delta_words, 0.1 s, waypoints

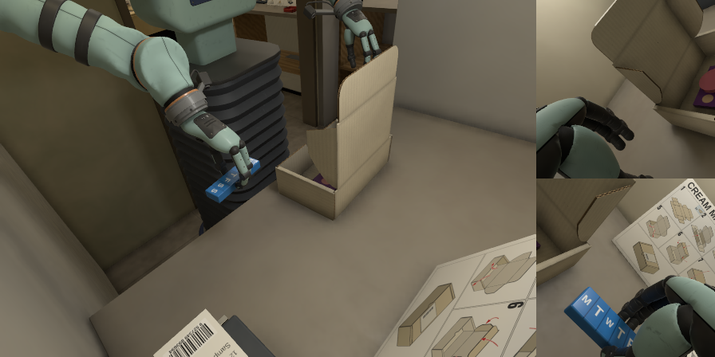R -98 318 402, 0 100 0, 78 0 -62, 25, tips 13 21 104, 17 58 105, 3 59 105. L 179 278 716, 7 99 -16, -40 17 90, 40, tips 13 -13 105, 18 -66 105, 3 -65 105. Base. Camera 1286, -8 63 77, 99 12 0

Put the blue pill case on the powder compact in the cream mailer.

R right 27 down 1 away 45 ccw 2 close 15t502522493i500485496m500493498 L right 0 tipaway 0 open 1t500500500i500499500m500500500 B500500500
